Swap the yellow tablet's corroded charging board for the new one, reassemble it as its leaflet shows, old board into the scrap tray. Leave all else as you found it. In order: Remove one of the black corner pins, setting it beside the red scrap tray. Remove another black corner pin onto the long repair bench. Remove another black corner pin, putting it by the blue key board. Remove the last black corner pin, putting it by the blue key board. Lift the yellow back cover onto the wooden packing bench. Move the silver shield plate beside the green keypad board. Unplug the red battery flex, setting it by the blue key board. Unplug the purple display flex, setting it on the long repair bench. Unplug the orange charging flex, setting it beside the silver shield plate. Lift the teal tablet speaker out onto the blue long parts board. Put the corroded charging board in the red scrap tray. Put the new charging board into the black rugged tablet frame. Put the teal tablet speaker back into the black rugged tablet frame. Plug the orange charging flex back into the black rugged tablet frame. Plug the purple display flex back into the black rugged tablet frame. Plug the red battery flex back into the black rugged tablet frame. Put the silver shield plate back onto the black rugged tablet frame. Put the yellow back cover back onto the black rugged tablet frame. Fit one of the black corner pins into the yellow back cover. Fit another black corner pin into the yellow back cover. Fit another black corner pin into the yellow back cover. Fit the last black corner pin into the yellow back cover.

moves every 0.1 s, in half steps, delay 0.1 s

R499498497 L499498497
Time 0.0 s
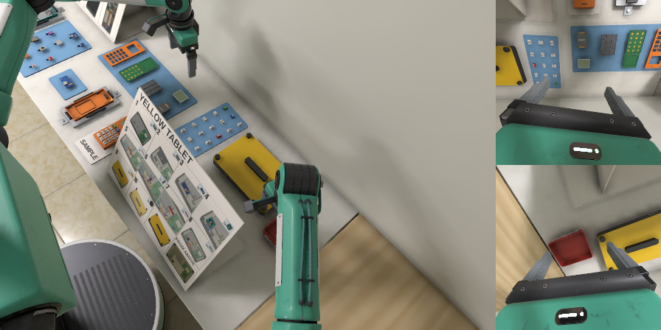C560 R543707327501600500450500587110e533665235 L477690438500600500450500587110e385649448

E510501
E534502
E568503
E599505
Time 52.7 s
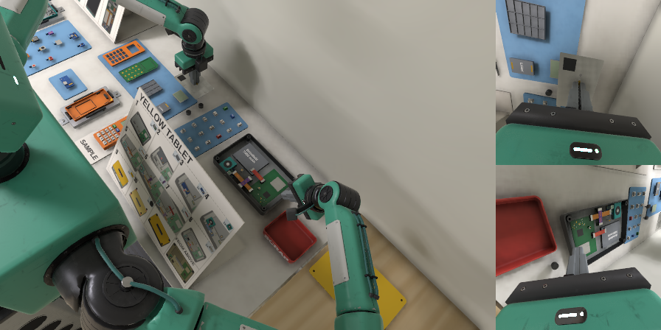C560 R549721356460580544447440560000e564662239 L481722453500600499575500566002e393639462

R465516539511500509500 L447498592e451502501
R484526516 L446498594e456502499
R493520503 L445496591
L446498589502498501500
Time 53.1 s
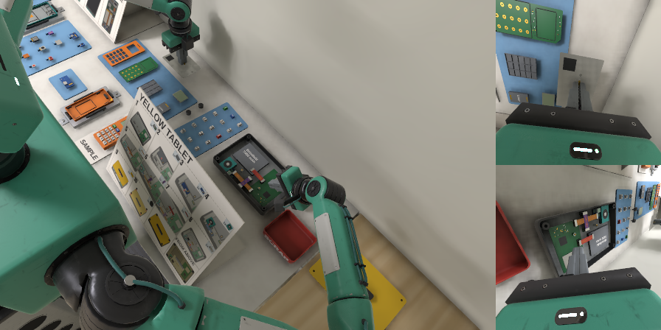C560 R544725362457576548449436557000e564667243 L468722476500600499575500566002e381640462

L449508584
L457518572
L472536546e500510500
L487550518
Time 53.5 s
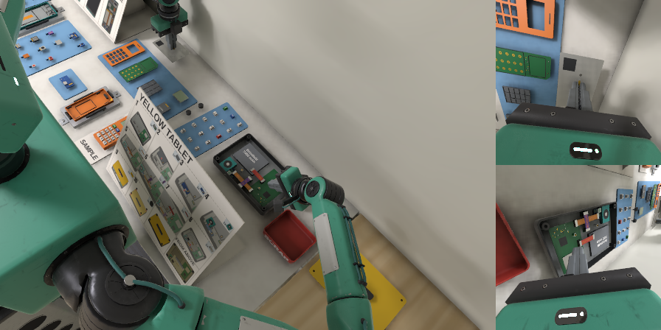C560 R544725362457577548449436557000e564666243 L461727489500600499574501567002e377643462

L496550502
L498540499
L498524499
L499514497
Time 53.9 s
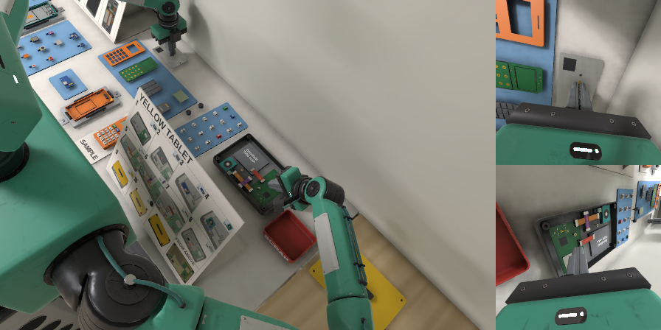C560 R544726362457577548449436557000e564666244 L460736490500600500575500567002e379646462

L499506497
hold
hold
hold
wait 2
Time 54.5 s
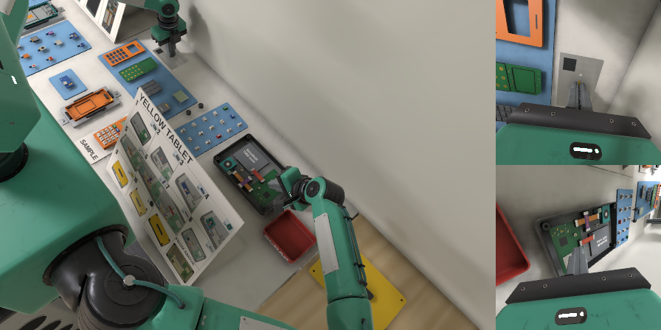C560 R544725362457577548449436557000e564666244 L460736490500600500575500567002e379646462

hold
hold
hold
L498498499
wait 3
R499512497 L499498497500500500514
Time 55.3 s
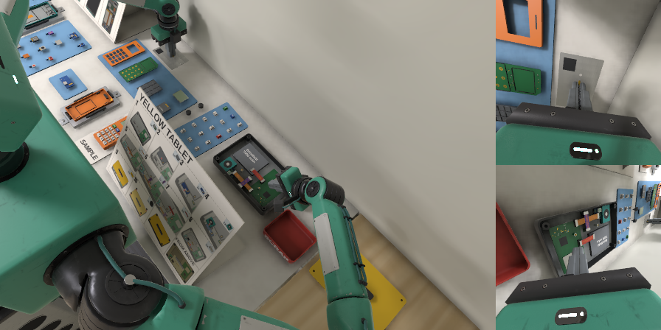C560 R544726362457577548449436557000e564666243 L460736490500600500575500567002e379646462

R499526497 L499496497
R498528499 L499484497
R500520500 L503466495
R498516499 L510446483
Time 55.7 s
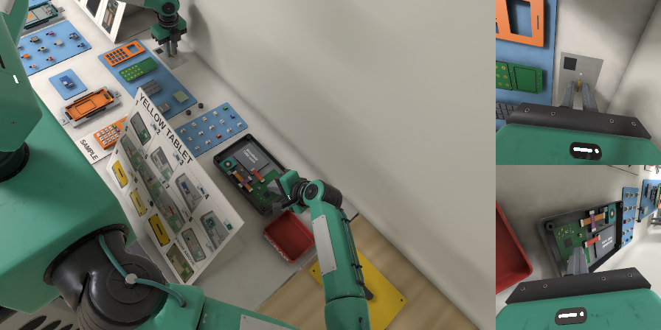C560 R545731362457576548449436557000e564668244 L461732490500600500575500567016e378645462

R499516497 L518434466500500500504
L534448443e518480501
R499506497 L548474424e536486503
L557490413e547492503
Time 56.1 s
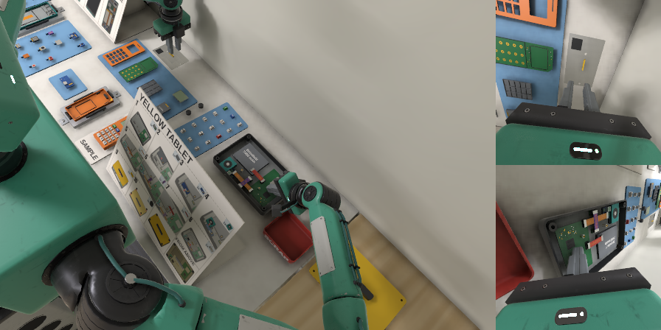C560 R544732362457576549449435557000e564669244 L469723476500600500575500567020e380641462

L559496410e555498503
L556498410e556498501
L557498409
L555498412
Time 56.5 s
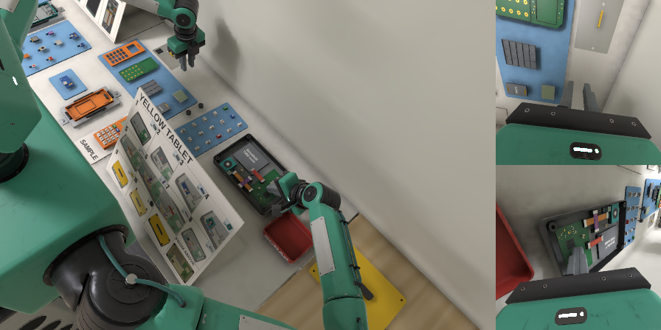C560 R544732362457576549449435557000e564670244 L480723460500600500574500567020e392640462

L556498410
L556498410e572500492
L556498410e577496488
L557498409e579502485
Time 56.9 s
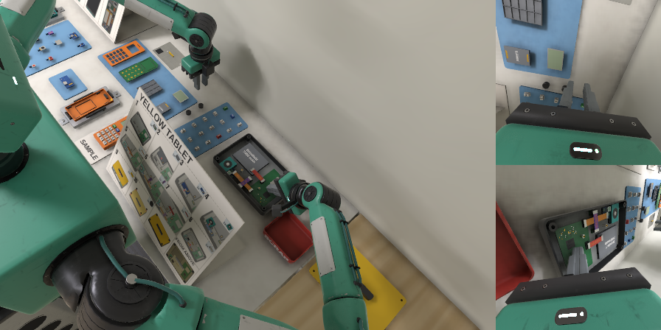C560 R544732362457576549449435557000e564669244 L493722440500600500575500567020e407640460

L555500409e576508483
L556498410e579502478
L555498412e582502472
L555498412e582506468
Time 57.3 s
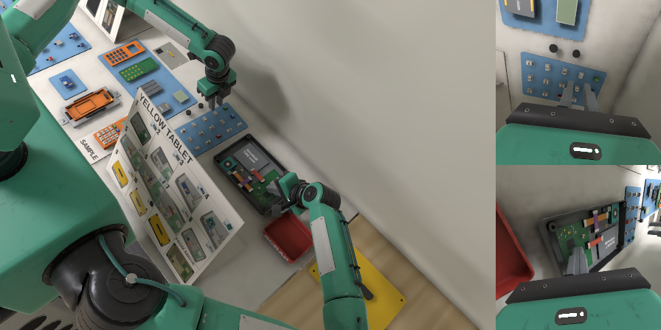C560 R544732362457576549450435557000e564670244 L505723421499600500575500567020e424640456

L555496412e583506464
L555500409e580512460
L556500410e578508456
L555498412e576508452
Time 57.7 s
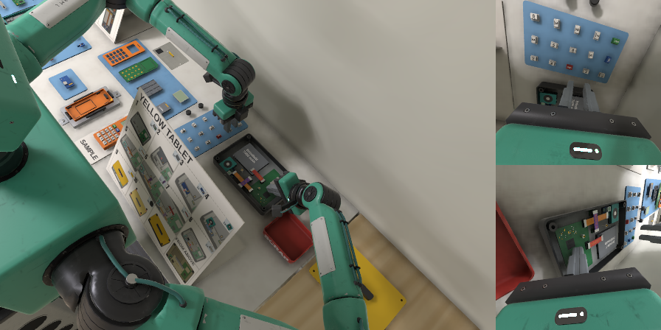C560 R544732362457576549450435557000e564670244 L517723402499600500574500567020e441642447

L555496412e577510446
L555498412e571512445
L554500414e569508439
L551502419
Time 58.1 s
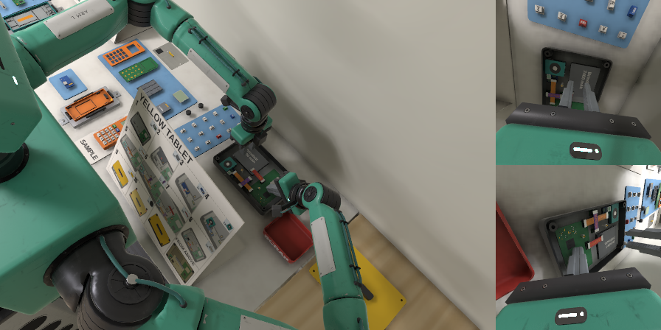C560 R544732362457576549450435557000e564669244 L530723382499600500575500567020e457643434

L545508429
L527522455
L509530482
L499522497
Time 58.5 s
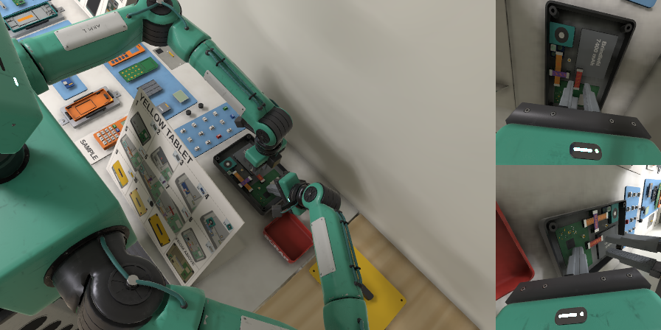C560 R544732362457576549450435557000e564669244 L536728372499600500575500567020e465647425

hold
hold
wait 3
R499510497
R499516497
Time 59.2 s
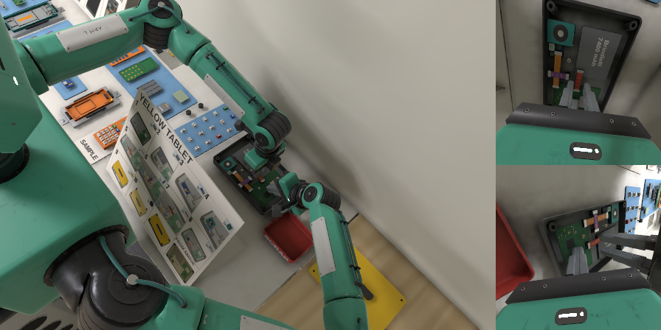C560 R544732362457576549450435557000e564669244 L536728372500600500575500567020e465648425

R499520497
R499520497
hold
hold
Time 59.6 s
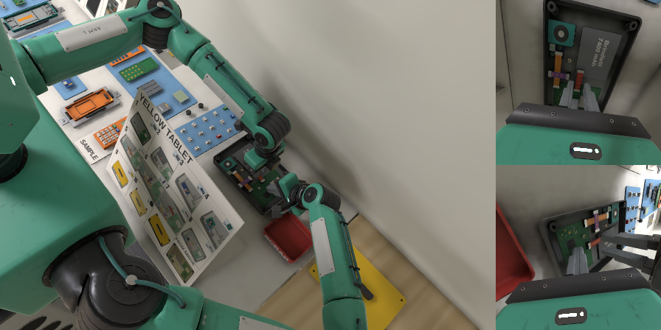C560 R544733362457575549450434556000e564670244 L536728372500600500575500567020e465648425

R499522497
R499524497
hold
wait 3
L501498503
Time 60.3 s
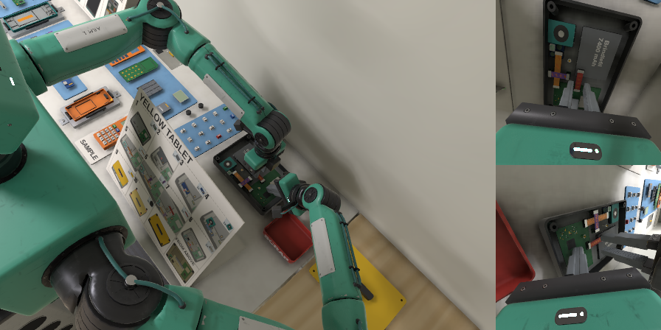C560 R544733362456575550450434556000e563670244 L536728372500600500575500567020e465648425

hold
hold
hold
L499510502
L501520503
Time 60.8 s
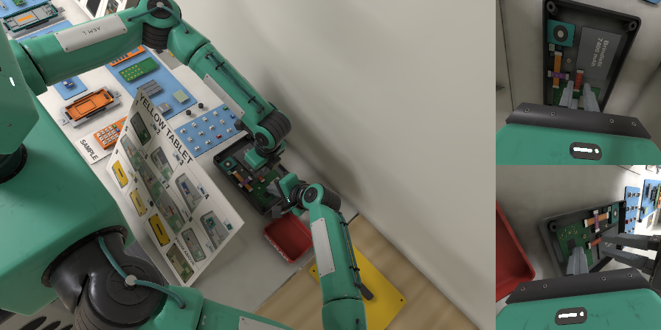C560 R544733362456575549450434556000e563670244 L536728372500600500575500567020e465649425

L499522502
L499518502
L499514502e501504498
L499510502e501500498
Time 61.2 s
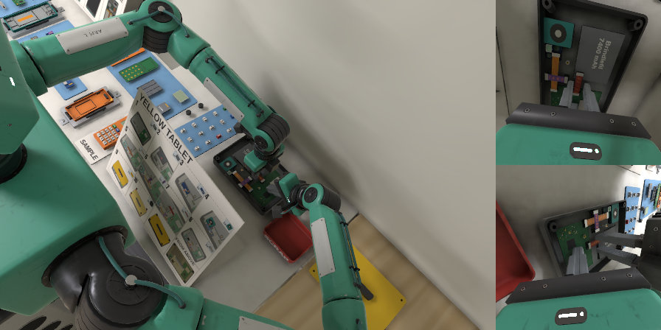C560 R544733362456575549450434556000e563670244 L536733373500600500575500567020e465651425

hold
hold
hold
L500500500498500499480
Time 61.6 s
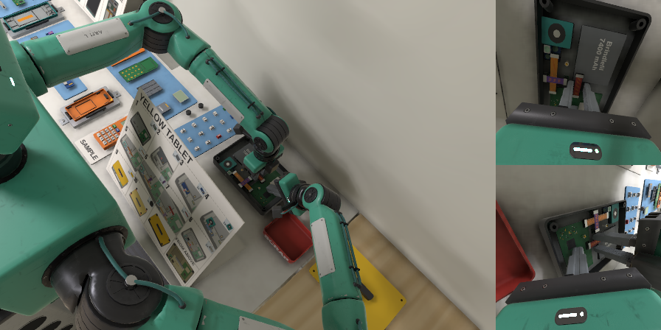C560 R544733362456575549450434556000e563670244 L536733373500600500575500567020e465651425

hold
hold
hold
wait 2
L502494501
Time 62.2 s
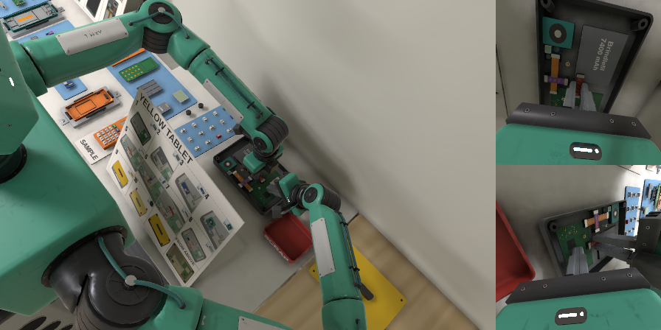C560 R544733362456575549450434556000e563670244 L536733372500600500575500567011e465651425

L502488501
L501482503
L501482503
hold
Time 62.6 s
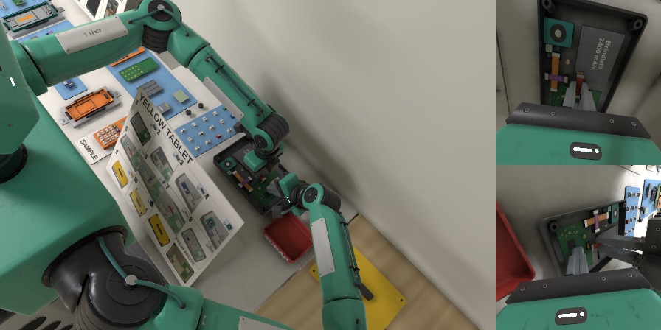C560 R544733362456575549450434556000e563670244 L536730372500600500575500567011e465649426

L499496502
hold
hold
L499482502
L496466507
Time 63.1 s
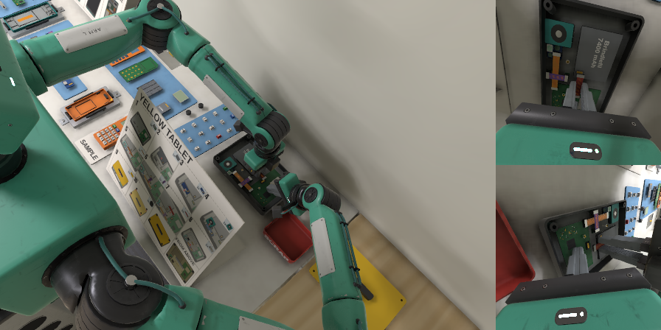C560 R544733362456575549450434556000e563670244 L536729373500600500575500567011e465648426

L485462528500492500500
L472472553500484500500e467476539
L462484575500478500500e453480551
L455494587499474502500e439492559
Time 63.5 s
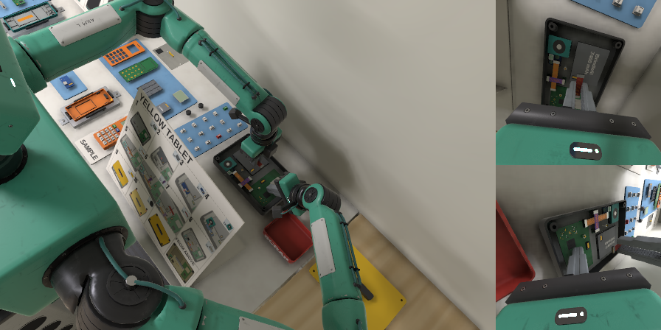C560 R544733362456575549450434556000e563670244 L530722385501600500565500576011e458643434

L451500592499472502500e433494557
L450502594502472501500e433496553
Re501504510 L451500592502472501500e433494549
L451500592499472502500e435494542
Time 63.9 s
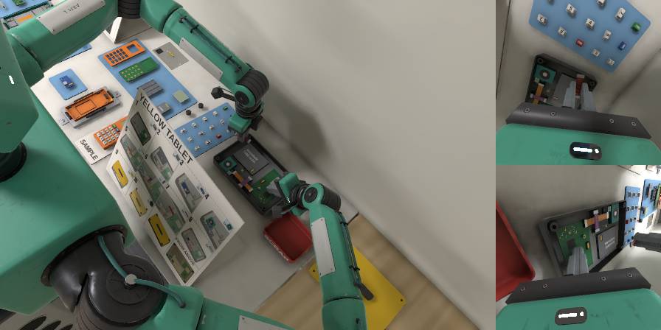C560 R544733362456575549450434556000e563670244 L521722403500600500550500587011e443642446

L452500590499472502500
L454500591500472500500
L451502592502472501500
Re501506505 L451500592502472501500e434494528
